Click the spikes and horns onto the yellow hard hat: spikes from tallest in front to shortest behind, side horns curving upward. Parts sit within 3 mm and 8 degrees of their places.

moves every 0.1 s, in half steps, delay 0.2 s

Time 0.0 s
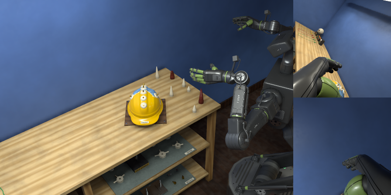C537 R620742742403523498495488599096t515488623i521606624m504606625r487607622l472604602e721777752 L549736616461515591592504539096t515512623i521394624m504394625r487393622l472396602e579780527

hold
B502503502
B509510506
B517520513
L486504498 B525529519
R482500495 B532537524
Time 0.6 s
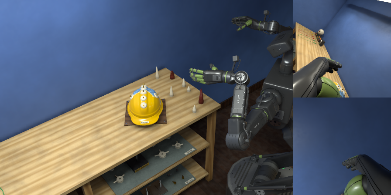C537 R615742740402522496494488599096t515488623i521606624m504606625r487607622l472604602e713777751 L545735612459515590591504541096t515512623i521394624m504394625r487393622l472396602e575781523

B537543527
B539547529
B539547530
B538546529
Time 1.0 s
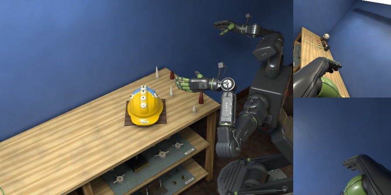C537 R580742728403523488485488598096t515488623i521606624m504606625r487607622l472604602e680777747 L522736595452515586588503548096t515512623i521394624m504394625r487393622l472396602e561781509

B535542527
B531537524
B525530519
B518521513
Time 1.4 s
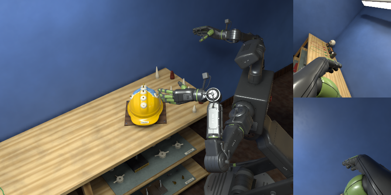C537 R548742712405523480477488597096t515488623i521606624m504606625r487607622l472604602e647777740 L501736574445515582583503555096t515512623i521394624m504394625r487393622l472396602e548781492

B509510507
hold
hold
hold
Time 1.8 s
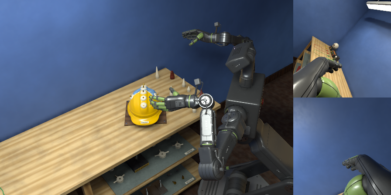C537 R539742706405523478475488596096t515488623i521606624m504606625r487607622l472604602e638777737 L496736567443515581582503557096t515512623i521394624m504394625r487393622l472396602e544781487

L495500498
hold
hold
hold
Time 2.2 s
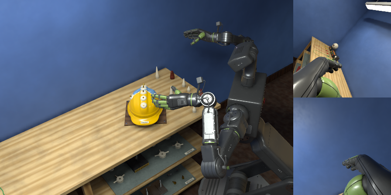C537 R540742707405523478475488596096t515488623i521606624m504606625r487607622l472604602e637777737 L497736568443515581582504557096t515512623i521394624m504394625r487393622l472396602e545780487

hold
hold
hold
hold
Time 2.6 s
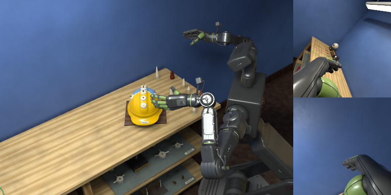C537 R540742707405523478475488596096t515488623i521606624m504606625r487607622l472604602e637777737 L497736568443515581582504557096t515512623i521394624m504394625r487393622l472396602e545780487

Ri501500500r500492501l500499501
Ri502500500m501500500r500462496l502480507
Rm502500500r502437471l505448499
Ri502500500m502500500r502445450l507437472
Rr502471450l505456452
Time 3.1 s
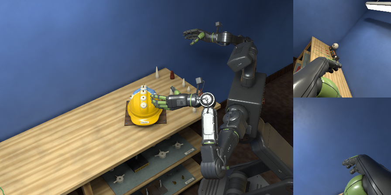C537 R540742707405523478475488596096t515488623i523605624m505606625r487569617l473583609e637777737 L496736568443515581582504557096t515512623i521394624m504394625r487393622l472396602e545780487

Rr501494474l502485459
Rl500500480
Rr501500498
R498504505499500498500t500511501i500485501m500488500r500500496l501500498
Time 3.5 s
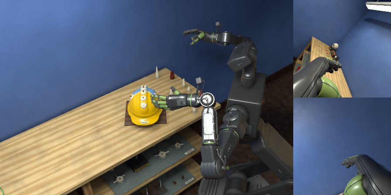C537 R540742707405523478475488596096t515488623i524605624m506606625r490540570l478539562e637777737 L496736568443515581582504557096t515512623i521394624m504394625r487393622l472396602e545780487

R492512512500500496500t500512501
R485522525501502493500t500513501i500487500m500488500
R480534538501502488500t500512500i500490500m500488500
R473546547501502484500t500513500i500488500m500488500
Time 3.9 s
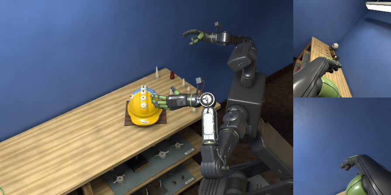C537 R538745710406526478475488596078t515499624i524590625m506595625r490540566l479539560e639778737 L497736568443515581582504557096t515512623i521394624m504394625r487393622l472396602e545780487

R468556559502502479500t500512500i500488500m500488500
R464562565503502477500t500511500i500495500m500488500
R462564566503502477500t500504500i500495500m500495500
R462566566503504477500t500503500i500497500m500495500
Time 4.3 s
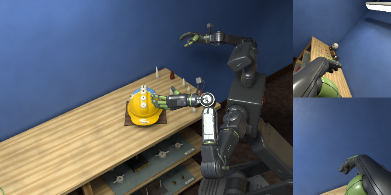C537 R532758722410540480474491596051t515513624i524578625m506580625r490540566l479539560e641779736 L497736568443515581582504557096t515512623i521394624m504394625r487393622l472396602e545780487

R463566568503504477500t500503500
R463564568503502477500t500510499i499495499m500494499r500501499l500500499
R462566566503502477500t500502500i500499500m500499500r500501500l500501500
R462566566503504477500i500501500l500500501
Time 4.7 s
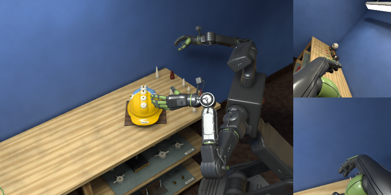C537 R523773737419555482474493596042t515518624i524575625m506575625r490540566l479539559e637781738 L496736568443515581582504557096t515512623i521394624m504394625r487393622l472396602e545780487

R462564566503504479500l500500501
R462566566503504479500
R462566566503504477500
R462564566503504477500
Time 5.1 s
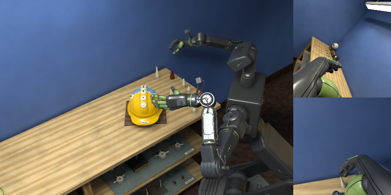C537 R515789752429569485475496597042t515518624i524575625m506575625r490541566l478539560e627785739 L496736568443515581582504557096t515512623i521394624m504394625r487393622l472396602e545780487

R462564566503504479500e443510500
R462564566503504479500
R462562566503504477500
R464564561503502479500
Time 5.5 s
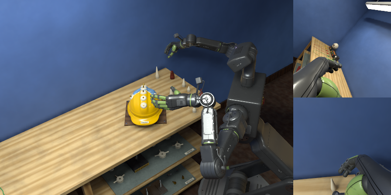C537 R507805767442581488477498597042t515518624i524575625m506575625r490541566l478539560e614788738 L496736568443515581582504557096t515512623i521394624m504394625r487393622l472396602e544781487

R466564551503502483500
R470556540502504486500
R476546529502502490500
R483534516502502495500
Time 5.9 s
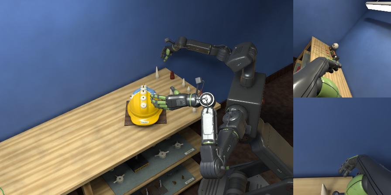C537 R500820778455589489478500598042t515518624i524575625m506575625r490541566l478539560e600791735 L496736568443515581582504557096t515512623i521394624m504394625r487393622l472396602e544781487

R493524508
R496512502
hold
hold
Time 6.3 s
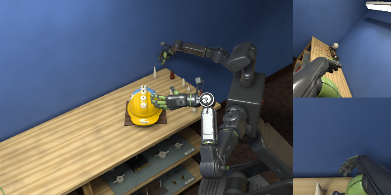C537 R497826781457590490479500598042t515518624i524575625m506575625r490541566l478539560e595792734 L496736568443515581582503557096t515512623i521394624m504394625r487393622l472396602e544781487

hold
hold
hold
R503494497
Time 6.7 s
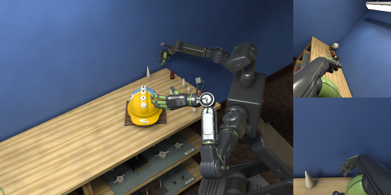C537 R497826781457590491479500598042t515518624i524575625m506575625r490541566l478539560e595792734 L496736568443515581582504557096t515512623i521394624m504394625r487393622l472396602e544781487

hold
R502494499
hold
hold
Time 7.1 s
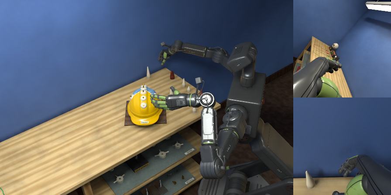C537 R497825781457590491479500598042t515518624i524575625m506575625r490541566l478539560e595792734 L496736568443515581582503557096t515512623i521394624m504394625r487393622l472396602e544781487

R502484499t500499500i500501500m500501500
R502468499
R503458497
R503456497
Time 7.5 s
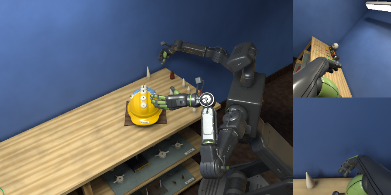C537 R497822781457590491479500598043t515518624i524576625m506576625r490541566l478539560e595791734 L496736568443515581582504557096t515512623i521394624m504394625r487393622l472396602e544781487

R502456499
R502464499
R502478499
hold
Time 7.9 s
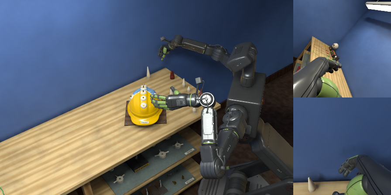C537 R497814781457590491479500598044t515517624i524576625m506576625r490541566l478539560e594788734 L496736568443515581582504557096t515512623i521394624m504394625r487393622l472396602e544781487

hold
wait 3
R502500499
hold
hold
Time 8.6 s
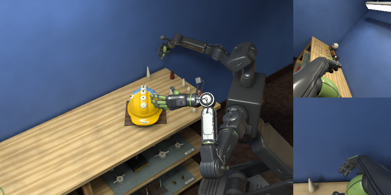C537 R497813781457590491479500598044t515517624i524576625m506576625r490541566l478539560e594787734 L496736568443515581582504557096t515512623i521394624m504394625r487393622l472396602e544781487

hold
B502503500
B507511500
B515523501
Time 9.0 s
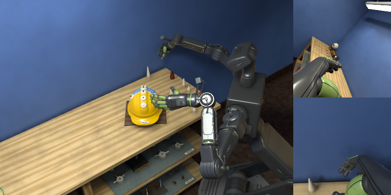C537 R497813781457590491479500598044t515517624i524576625m506576625r490541566l478539560e594787734 L496736568443515581582504557096t515512623i521394624m504394625r487393622l472396602e544781487

B523534501
B528542501
B531547501
B533549501
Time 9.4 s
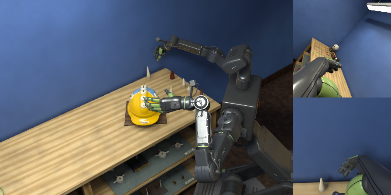C537 R483813771457590491479500598044t515517624i524576625m506576625r490541566l478539560e580787724 L483735558443515580582504558096t515512623i521394624m504394625r487393622l472396602e532781477

B532548501
B528543501
B523535501
B517526501
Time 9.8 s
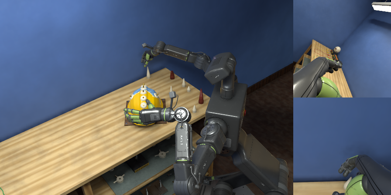C537 R461813755457590491478500598044t515517624i524576625m506576625r490541566l478539560e559787709 L461736542443515580582503558096t515512623i521394624m504394625r487393622l472396602e511781462

B510514501
hold
hold
hold
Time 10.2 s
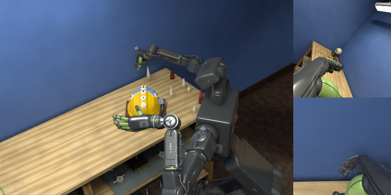C537 R454813750457590491478500598044t515517624i524576625m506576625r490541566l478539560e552787704 L455736536442515580581503558096t515512623i521394624m504394625r487393622l472396602e504781457

hold
R495496494
hold
hold
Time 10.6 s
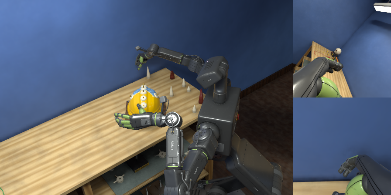C537 R455813751457590490478500598044t515517624i524576625m506576625r490541566l478539560e552787704 L456736538442515580581504558096t515512623i521394624m504394625r487393622l472396602e504781457

hold
hold
R511496506501504502500t500501500i500499500m500499500
R521494512501510502500
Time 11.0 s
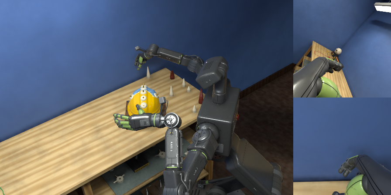C537 R455813750457590490478500598044t515517624i524576625m506576625r490541566l478539560e552787704 L455736538442515580581503558096t515512623i521394624m504394625r487393622l472396602e504781457

R535494523499516503500
R546494532500520504500
R556496540501526506500
R566500547499532507500
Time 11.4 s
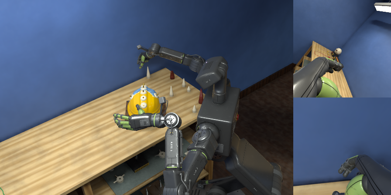C537 R461812756454589495489499599042t515518624i524576625m506575625r490541566l478539560e557787706 L455736538442515580581503558096t515512623i521394624m504394625r487393622l472396602e504781457

R566510549500534509500
R563520546502532508500
R553532539501530506500
R539540533500526504500
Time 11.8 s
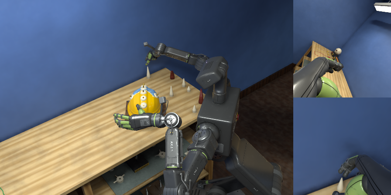C537 R475815767449586508514499599042t515518624i524575625m506575625r490541566l478539560e566789708 L456736538442515580581504558096t515512623i521394624m504394625r487393622l472396602e504781457

R524542524499518503500
R515538517499512503500
R506528508501506502500
R499518503
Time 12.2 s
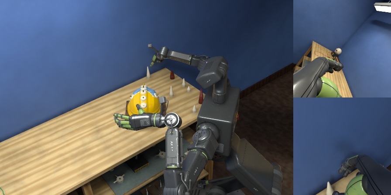C537 R481824773448584515528501596042t515518624i524575625m506575625r490541566l478539560e568791708 L456736538442515580581504558096t515512623i521394624m504394625r487393622l472396602e504781457

R498508501
hold
hold
hold
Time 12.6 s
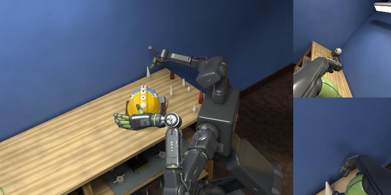C537 R481827774448584516529500596042t515518624i524575625m506575625r490541566l478539560e568792708 L456736538442515580581504558096t515512623i521394624m504394625r487393622l472396602e504781457

hold
hold
R498496496
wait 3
R498506501
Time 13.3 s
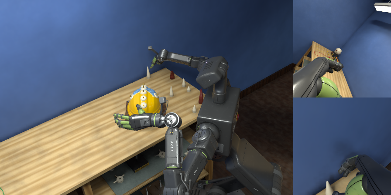C537 R480827774448584516529500596042t515518624i524575625m506575625r490541566l478539560e567792708 L456736538442515580581504558096t515512623i521394624m504394625r487393622l472396602e504781457

R496516500
R490528502500502500500
R486538504
R484546503
R484548503
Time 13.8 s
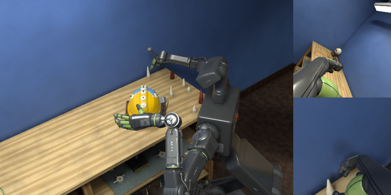C537 R479831774448584516529500596042t515518624i524575625m506575625r490541566l478539560e566794707 L456736538442515580581504558096t515512623i521394624m504394625r487393622l472396602e504781457

R482548504
R485544505
R486538504
R488528503t500505500i500495500m500495500
